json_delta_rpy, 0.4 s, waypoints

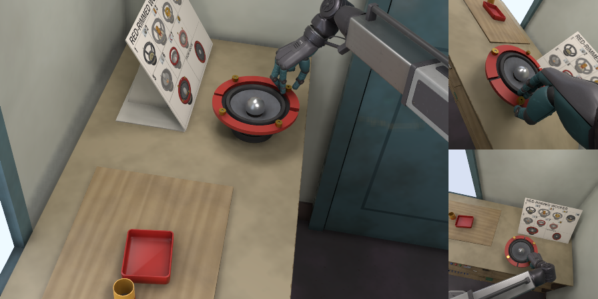R 610 -406 114, -2 0 -100, 76 65 -2, 23, tips 15 29 122, 23 67 123, 6 67 123, -9 32 78, -18 32 70. Base. Camera 366 818 1059, 23 -68 -70, -92 -37 7

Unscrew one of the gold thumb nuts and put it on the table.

{"arm": {"position": {"x": 0.2, "y": 1.6, "z": -0.3}, "rotation": {"roll": -0.6, "pitch": -0.7, "yaw": -51.9}, "thumb": {"thumb_x": 0.1, "thumb_y": 0.1, "thumb_z": 0.0}, "index": {"index_x": 0.2, "index_y": 0.3, "index_z": -0.7}, "middle": {"middle_x": 0.0, "middle_y": -0.2, "middle_z": -0.1}, "ring": {"ring_x": 0.1, "ring_y": 0.1, "ring_z": -0.1}, "little": {"little_x": 0.1, "little_y": 0.3, "little_z": 1.1}}, "base": {"forward": 0.1, "left": -0.1, "turn_left": 0.0}}
